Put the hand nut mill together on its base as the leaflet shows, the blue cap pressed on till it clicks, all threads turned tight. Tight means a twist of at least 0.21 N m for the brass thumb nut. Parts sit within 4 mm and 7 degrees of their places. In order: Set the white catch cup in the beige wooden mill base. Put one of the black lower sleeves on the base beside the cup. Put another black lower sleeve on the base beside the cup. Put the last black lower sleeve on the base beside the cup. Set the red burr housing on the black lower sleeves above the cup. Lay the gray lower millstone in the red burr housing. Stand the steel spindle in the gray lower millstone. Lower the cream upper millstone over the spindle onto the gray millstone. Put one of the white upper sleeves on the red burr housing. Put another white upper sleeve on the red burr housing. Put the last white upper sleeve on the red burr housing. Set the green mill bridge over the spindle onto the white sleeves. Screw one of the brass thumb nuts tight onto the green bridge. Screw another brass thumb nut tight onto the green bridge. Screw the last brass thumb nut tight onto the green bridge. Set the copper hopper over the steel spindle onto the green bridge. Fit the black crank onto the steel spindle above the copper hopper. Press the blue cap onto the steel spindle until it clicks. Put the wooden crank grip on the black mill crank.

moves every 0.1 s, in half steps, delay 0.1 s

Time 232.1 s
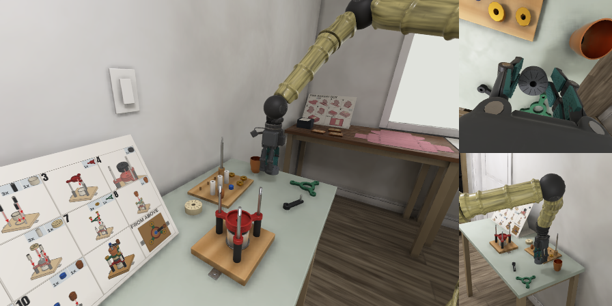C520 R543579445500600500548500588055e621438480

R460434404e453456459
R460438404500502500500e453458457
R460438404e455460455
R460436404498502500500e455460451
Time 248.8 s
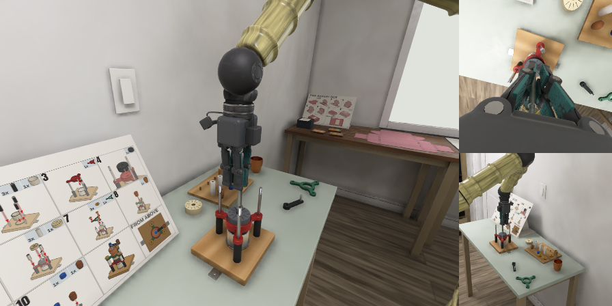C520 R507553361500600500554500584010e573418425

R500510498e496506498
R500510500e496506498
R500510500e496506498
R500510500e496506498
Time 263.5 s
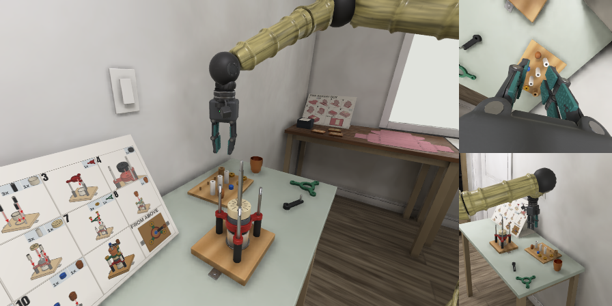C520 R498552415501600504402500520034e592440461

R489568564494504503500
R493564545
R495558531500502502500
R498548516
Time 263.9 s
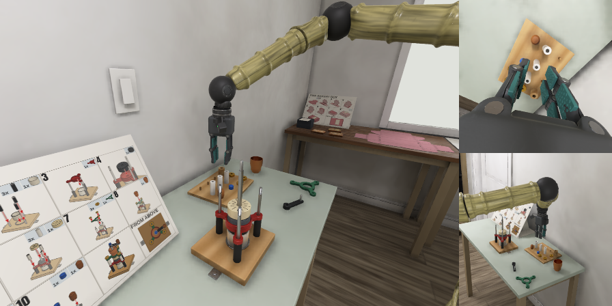C520 R496567428500600500403500522034e593450465

R499536506e492526499
R500520500e496518500
Re500502500
hold
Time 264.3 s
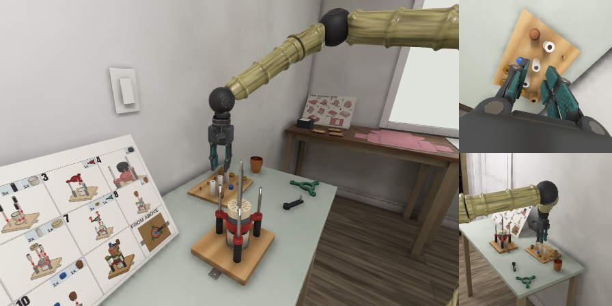C520 R495574430500600500403500523034e592455465

hold
R500512496
R498526496
R498536496
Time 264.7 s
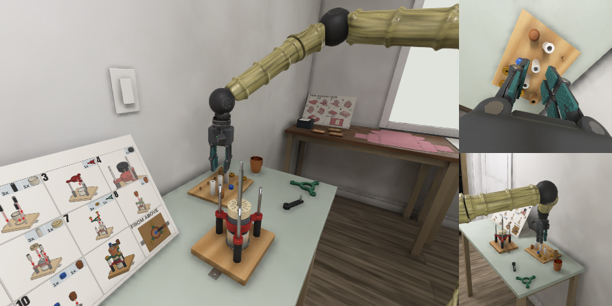C520 R495576429500600500403500523033e591455464

R500536496
R502534498
R502524500
R500512498
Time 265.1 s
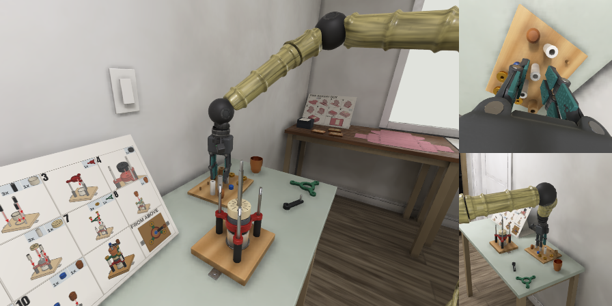C520 R495584429500600501403500523034e588458462

hold
hold
R502498500498500500475
hold
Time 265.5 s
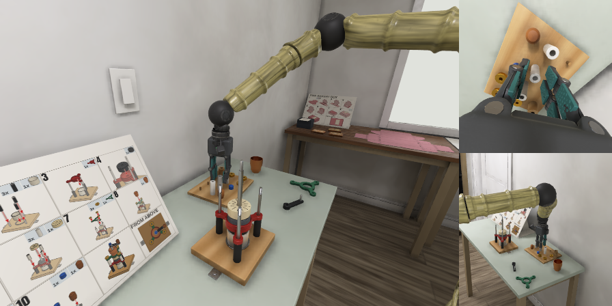C520 R495585429500600500403500523033e588459462

hold
hold
hold
hold
R500478498e507494505
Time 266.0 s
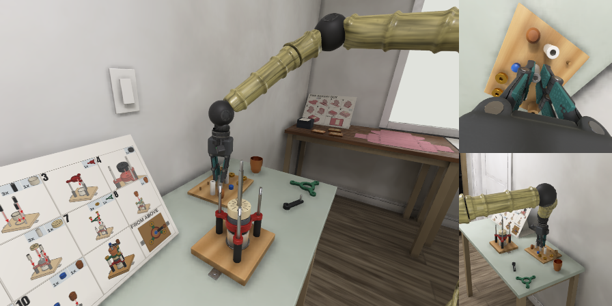C520 R495585429500600500403500523014e588459462

R500456498e513480509
R502432496e517468510
R501416494e521462512
R503410490502498500500e521464512
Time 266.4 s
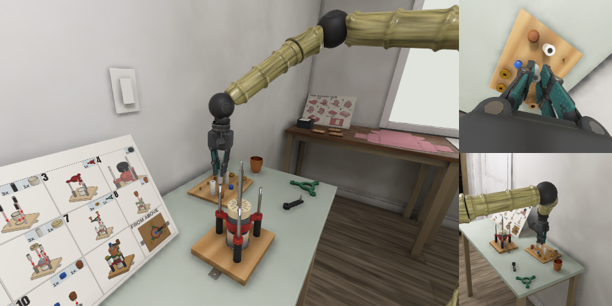C520 R495576429499600500403500523014e591455464

R502414484
R504420477500498498500
R505422471500496498500
R504426465
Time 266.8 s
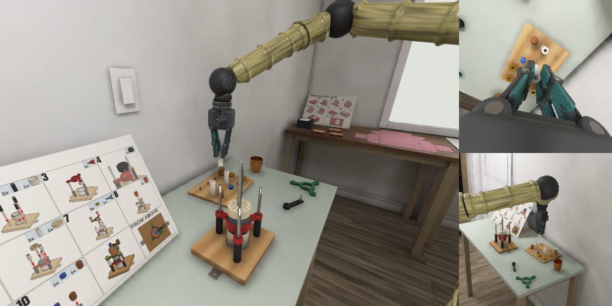C520 R495558426500600500402499522014e595446466

R506432459500496500500e508472497
R507436455e504476496
R509440451500496498500e501472492
R508442443500496498500e497470486
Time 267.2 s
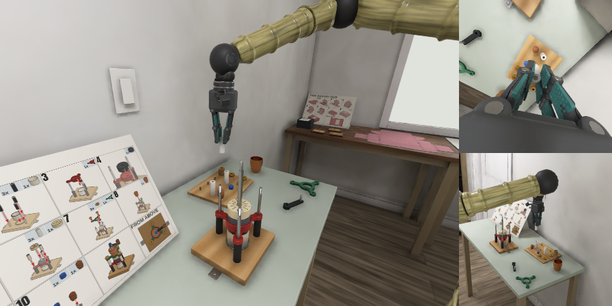C520 R497543417499600500402499519014e597439465

R509448435500496500500e492472483
R510450428500496500500e490472481
R512456424500494500500
R513460418500494500500
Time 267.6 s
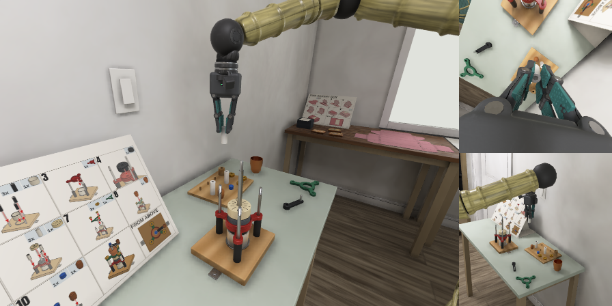C520 R499531404500600501401499516014e596433462

R515462410500496498500e478472466
R516468404500494498500e474478465
R516472402500494500500e472476461
R516478404498496500500e471476459
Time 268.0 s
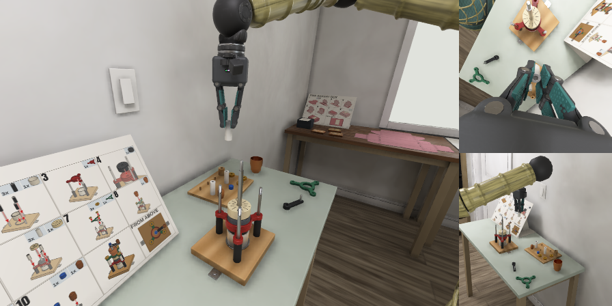C520 R502523385500600501401500512014e591426455

R515484410498496500500e471480457
R511492418500496500500e471486459
R512500426500496500500e472492461
R511510434e474496465
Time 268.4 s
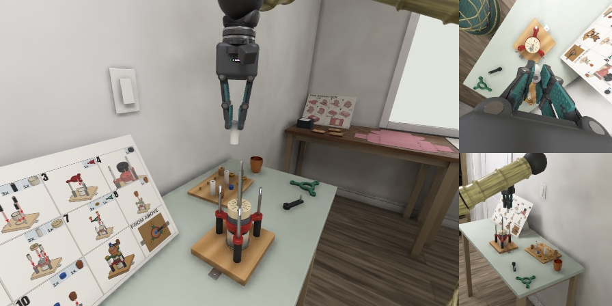C520 R506519365500600501400500509014e585422445

R510518441498496500500e474500467
R508528447e473506469
R507538455500498500500e473512471
R506546465e475516474
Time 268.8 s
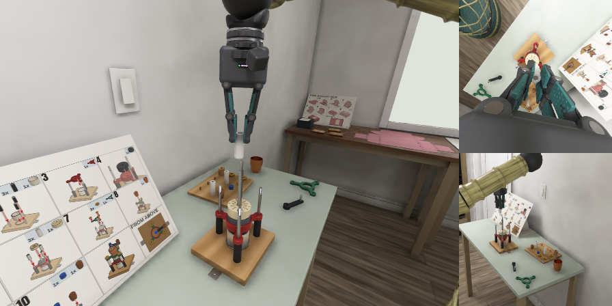C520 R508523352500600501400500506014e579421437

R505550473500498500500e478520482
R504556479
R502562486
R501554492
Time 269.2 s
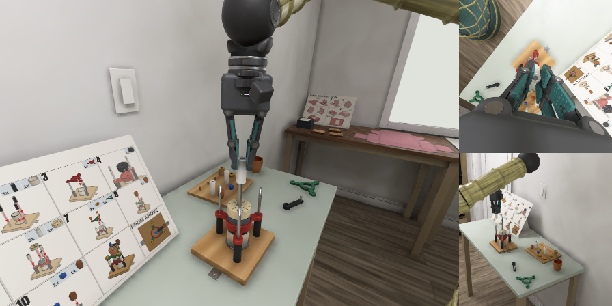C520 R509534345500600501400500505014e574425432

R500540496
R502520500e494516503
R502506500e498510504
hold
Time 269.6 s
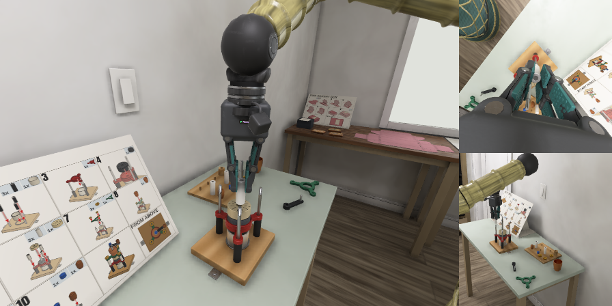C520 R509544344500600501400500505014e571430430

hold
hold
R500502500
R500508502
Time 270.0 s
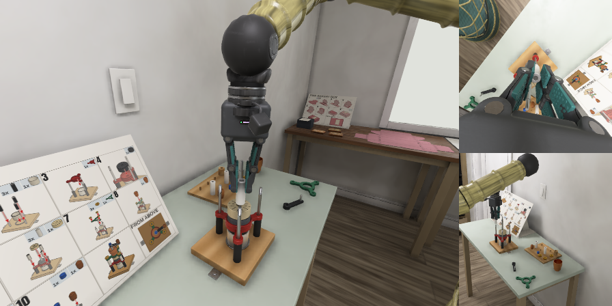C520 R509544344500600501400500505014e571430430

R500510502498500500500
R500510500
R500510500
R500510500
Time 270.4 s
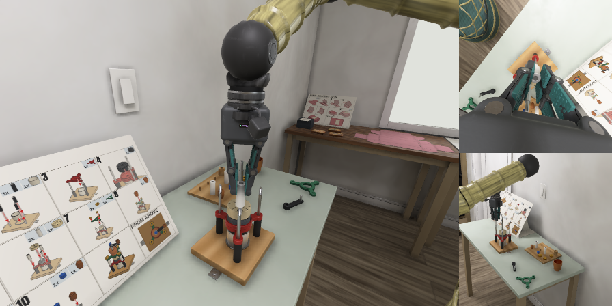C520 R509546345500600500400500505014e571431431

R500510500
R500510498
R500510498
R500510500
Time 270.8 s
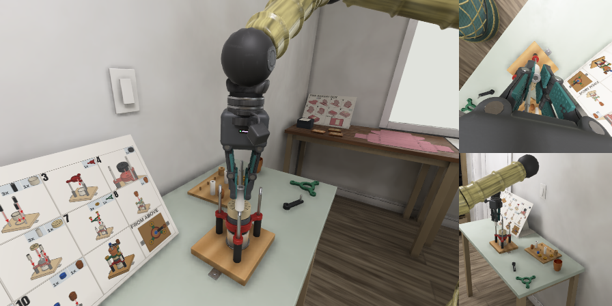C520 R509548345500600500400500505014e570432430

R502510500
R502510500
R500510498
R500510498
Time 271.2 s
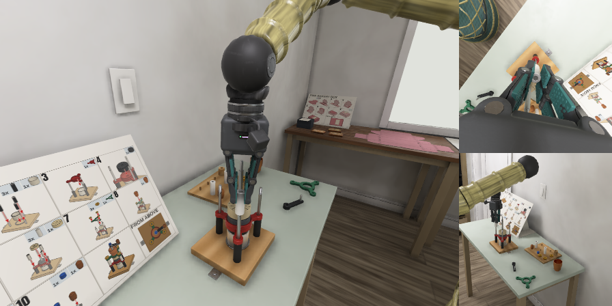C520 R509551345500600500400500505014e569433430

R500510500
R500508500
R500504500e498510502
hold
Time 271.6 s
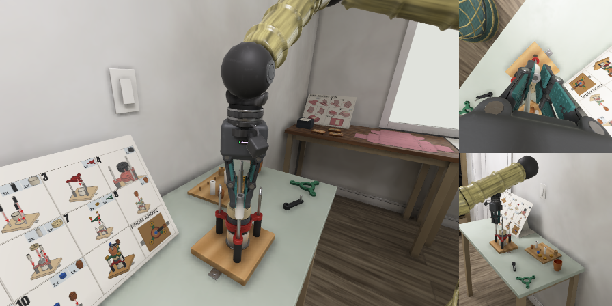C520 R509553345500600500400500505014e569434429

hold
hold
R500516498
R500532500
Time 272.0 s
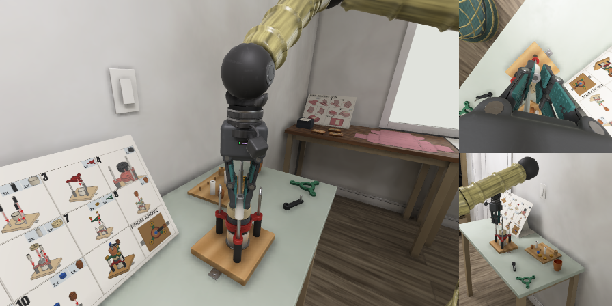C520 R509553345500600500400500505014e569435430

R500546500
R500552500e485530490
R500544498e487528493
R500532500e491520495
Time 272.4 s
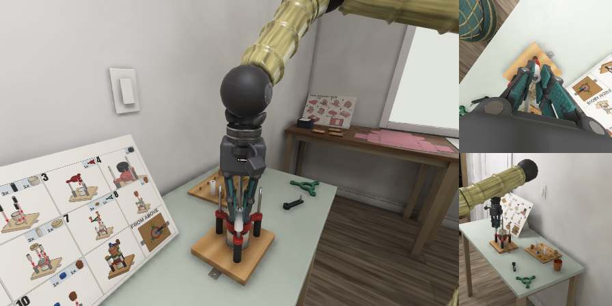C520 R509562345500600500400500505014e566439428

R500516500e496510496
hold
hold
R500500500500500500513
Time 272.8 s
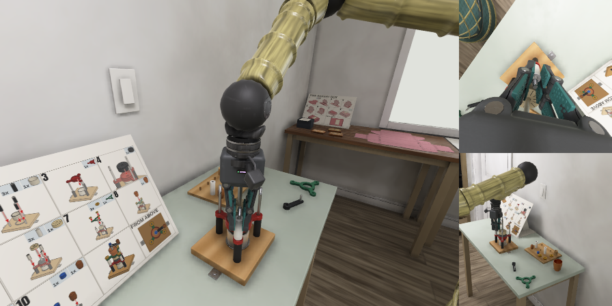C520 R509566345500600500400500505014e565442427

hold
hold
hold
R502490498
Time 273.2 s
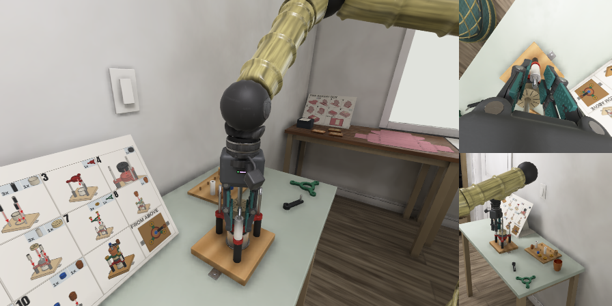C520 R509567345500600500400500505027e565442427

R502470498
R500446500
R500426504500502500500e520466516
R501418506500504500500e524464520
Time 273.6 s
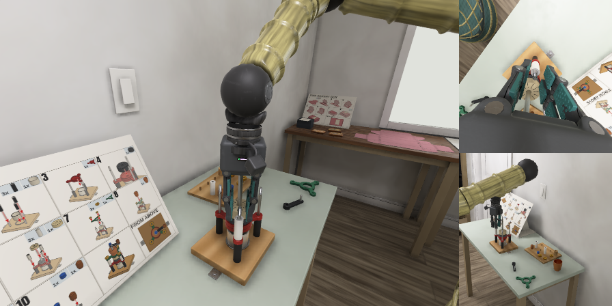C520 R509558345500600500400500505027e567438428

R499418510500508498500e526460519
R498424514500510498500e526462519
R498432518500510500500e524468518
R499442524502512500500e524472520
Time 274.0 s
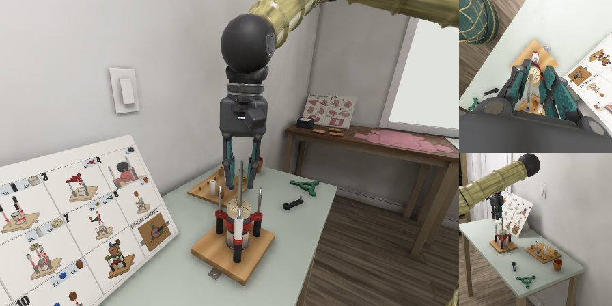C520 R508541348500600500401500511027e573429433

R499448530500512498500e527478523
R498456534500512498500e527482525
R496464541500512500500e525486526
R497474545502512500500e525490527
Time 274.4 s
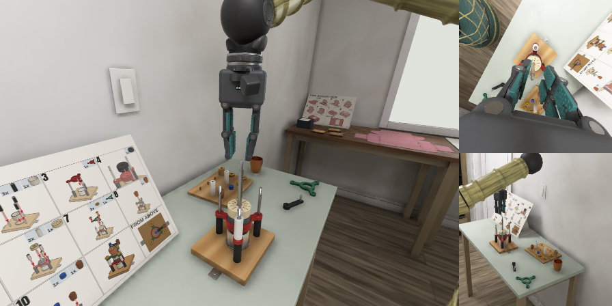C520 R508530355500600500402500520027e578424438

R497484547502512500500e523496528
R496494553500514500503e523502530
R494502559500516500500e525504531
R495510565500516500500e523510532
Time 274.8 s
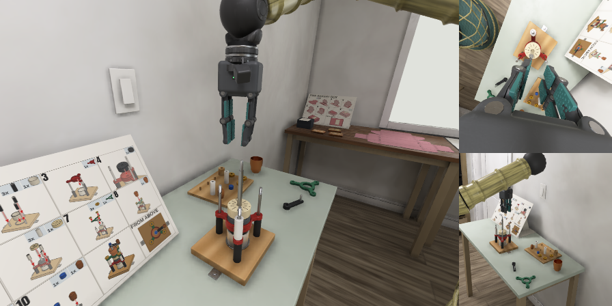C520 R507527366500600500405500530029e584423444

R495516565500518500500e522512532
R495524569502520500500e522516532
R496536573502524500500e519520530
R495546583500528500503e522524534
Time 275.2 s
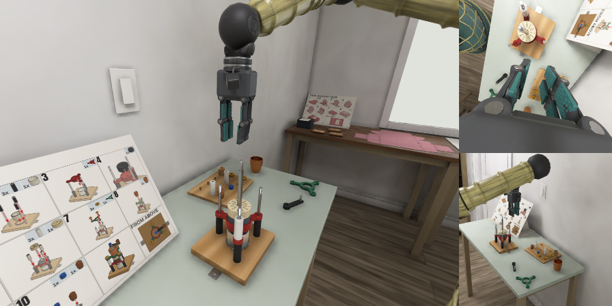C520 R506532381500600500410500544030e589426452

R492554593500530500500e522530536
R492562599500532500500e522534536
R493564603502534500500e522534534
R493564603502532500500e519534530
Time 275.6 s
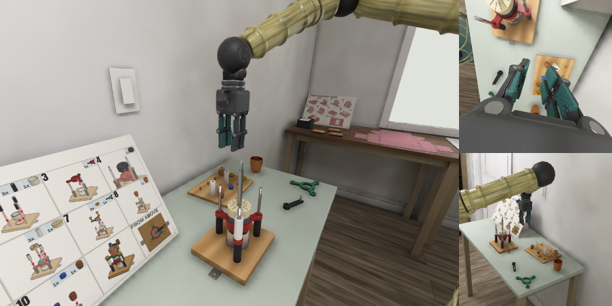C520 R504545402500600499423501564033e594432460

R493566603500530500500e517538528
R491564602500526502500e515542527
R493566601502524502500e512540523
R493562589502520502500e508538517
